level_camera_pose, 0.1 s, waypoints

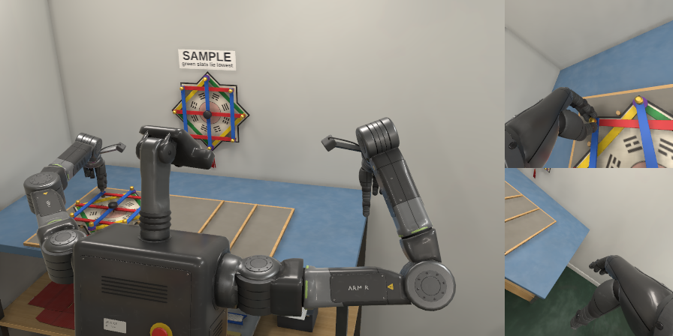R 259 576 1137, 0 100 0, 28 0 96, 96, tips 15 -12 123, 21 106 124, 4 106 125, -13 107 122, -28 104 102. L -554 796 1733, 0 100 0, 23 0 -97, 6, tips 15 -35 125, 24 -55 126, 6 -56 126, -10 -42 59, -21 -40 54. Base. Camera 853, -1 39 92, 100 3 0
R565644534500600500528500596096t500500500i500500500m500500500r500500500l500500500 L361699683500600500523500403006t500500500i500500500m500500500r500500500l500500500 B500500500

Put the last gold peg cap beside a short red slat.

L361701683500600500523500403000t503492498i498506498m500503499r501501501
